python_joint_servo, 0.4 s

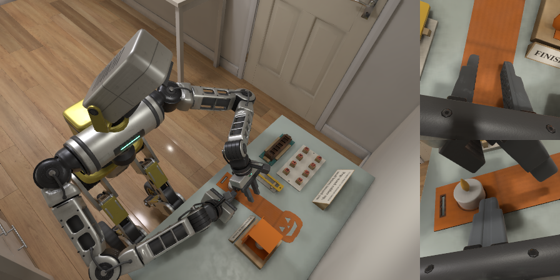R joints 60 13 -72 91 -96 42 -26, 420 175 16, 2 87 -49, 100 -2 0, 0. L joints 68 54 -64 122 -127 89 64, 480 214 41, 53 2 -85, 5 -100 0, 28. Torso joints 266. Base. Camera 604 -254 944, -35 48 -80, 75 66 7
right.servo_j([1.054, 0.228, -1.265, 1.596, -1.680, 0.740, -0.451])
right.gripper.move(0.000)
left.servo_j([1.178, 0.947, -1.121, 2.127, -2.209, 1.549, 1.111])
left.gripper.move(0.028)
torso.move(0.266)
base.move(0.000, 0.000, 0.000)

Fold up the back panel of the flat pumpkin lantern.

right.servo_j([1.054, 0.226, -1.271, 1.588, -1.682, 0.747, -0.450])
left.servo_j([1.237, 0.876, -1.136, 1.956, -2.033, 1.617, 1.021])
left.gripper.move(0.022)
